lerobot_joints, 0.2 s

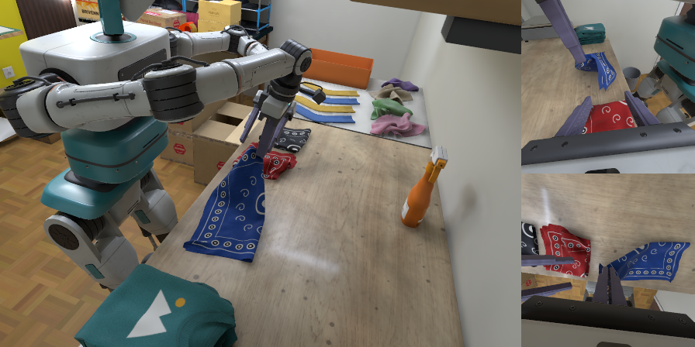R joints 107 1 -96 66 -62 96 -112, 444 39 999, -20 1 -98, -5 -100 0, 3. L joints 85 68 -93 105 141 -64 -76, 396 152 949, -14 -81 -57, -99 12 7, 76. Torso joints 327. Base. Camera 616 -699 1466, -18 79 -58, 96 28 9
{"right_j1.pos": 106.6, "right_j2.pos": 0.9, "right_j3.pos": -96.1, "right_j4.pos": 66.1, "right_j5.pos": -62.0, "right_j6.pos": 95.8, "right_j7.pos": -112.0, "right_grip.pos": 2, "left_j1.pos": 84.5, "left_j2.pos": 68.4, "left_j3.pos": -93.4, "left_j4.pos": 104.6, "left_j5.pos": 140.9, "left_j6.pos": -63.7, "left_j7.pos": -75.6, "left_grip.pos": 60, "t1.pos": 327.2, "forward.pos": 0.0, "left.pos": 0.0, "turn_left.pos": 0.0}

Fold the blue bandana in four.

{"right_j1.pos": 107.0, "right_j2.pos": 1.1, "right_j3.pos": -95.7, "right_j4.pos": 66.2, "right_j5.pos": -61.5, "right_j6.pos": 96.4, "right_j7.pos": -111.7, "right_grip.pos": 2, "left_j1.pos": 84.4, "left_j2.pos": 68.4, "left_j3.pos": -93.4, "left_j4.pos": 104.9, "left_j5.pos": 140.8, "left_j6.pos": -63.4, "left_j7.pos": -75.5, "left_grip.pos": 60, "t1.pos": 327.2, "forward.pos": 0.0, "left.pos": 0.0, "turn_left.pos": 0.0}
